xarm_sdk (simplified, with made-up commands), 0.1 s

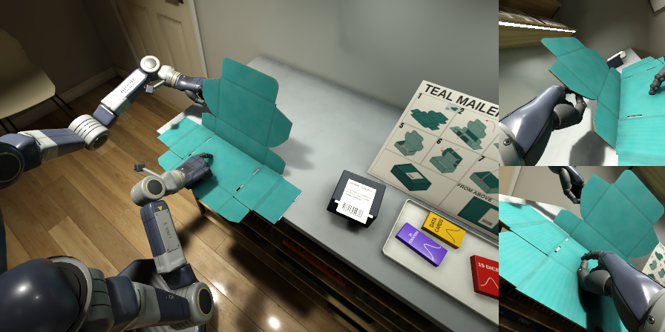R 475 13 805, 38 5 -92, 92 8 38, 0, tips 33 78 94, 29 110 121, 6 40 64, -10 37 59, -22 37 55. L 656 160 893, 18 -53 -83, -42 72 -55, 0, tips 33 -78 94, 29 -110 122, 6 -40 64, -10 -38 58, -22 -37 55. Base. Camera 234 -447 1505, 42 42 -80, 68 -74 -3
right.set_servo_cartesian([475.3, 13.2, 805.0, 157.6, -0.7, 95.3])
right.set_gripper_position(0)
right.move_thumb(32.9, 77.9, 94.0)
right.move_index(28.9, 109.9, 121.4)
right.move_middle(5.5, 40.1, 63.7)
right.move_ring(-9.8, 37.4, 58.5)
right.move_little(-21.7, 37.2, 54.8)
left.set_servo_cartesian([655.9, 159.6, 893.2, -146.6, -5.4, -153.1])
left.set_gripper_position(0)
left.move_thumb(32.8, -78.4, 94.3)
left.move_index(28.8, -109.7, 121.7)
left.move_middle(5.6, -40.4, 64.2)
left.move_ring(-9.8, -37.7, 58.5)
left.move_little(-21.7, -37.2, 54.8)
base.move(0.0, 0.0, 0.0)

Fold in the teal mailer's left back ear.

right.set_servo_cartesian([472.0, 11.8, 789.4, 161.1, 0.2, 95.0])
right.move_thumb(33.4, 76.5, 95.4)
right.move_index(24.1, 80.7, 127.1)
right.move_ring(-9.8, 37.6, 59.3)
right.move_little(-21.4, 37.2, 54.7)
left.set_servo_cartesian([659.7, 164.7, 882.1, -148.0, -14.3, -144.3])
left.move_thumb(33.0, -78.5, 94.1)
left.move_index(29.4, -109.3, 121.7)
left.move_middle(5.6, -40.4, 64.1)
left.move_ring(-9.9, -37.9, 58.3)
left.move_little(-21.4, -37.2, 54.7)
base.move(0.1, 0.0, 0.0)
